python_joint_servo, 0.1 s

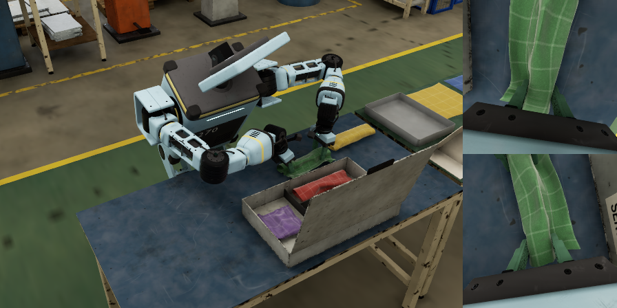R joints 115 -6 -95 101 76 -66 20, 336 195 20, -1 38 -92, 100 -1 -1, 44. L joints 137 88 -116 136 86 -80 -44, 336 361 17, -1 -8 -100, -100 3 1, 43. Torso joints 340. Base. Camera 1538 -818 1272, -68 42 -61, 53 85 -1
right.servo_j([2.002, -0.110, -1.653, 1.754, 1.322, -1.152, 0.346])
right.gripper.move(0.044)
left.servo_j([2.387, 1.543, -2.018, 2.380, 1.501, -1.388, -0.764])
left.gripper.move(0.043)
torso.move(0.340)
base.move(0.000, 0.000, 0.000)

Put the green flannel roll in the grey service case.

right.servo_j([2.002, -0.110, -1.657, 1.756, 1.314, -1.151, 0.348])
right.gripper.move(0.034)
left.servo_j([2.384, 1.543, -2.019, 2.378, 1.496, -1.383, -0.774])
left.gripper.move(0.033)
